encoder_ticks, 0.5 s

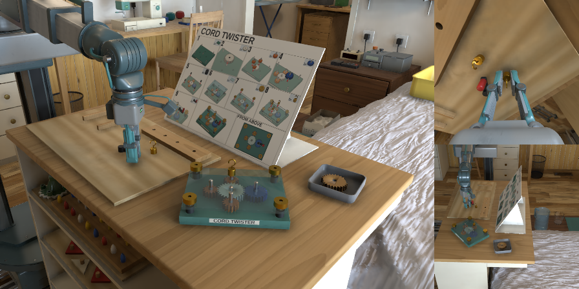R joints -2 80 95 95 0 -80 142, 690 28 29, 0 0 -100, 64 -77 0, 15. Torso joints 674. Base. Camera 1342 -390 430, -61 66 -44, 73 69 2
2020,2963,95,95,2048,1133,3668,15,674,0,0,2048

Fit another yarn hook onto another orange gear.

2018,3032,126,126,2048,1063,3670,0,674,0,0,2048
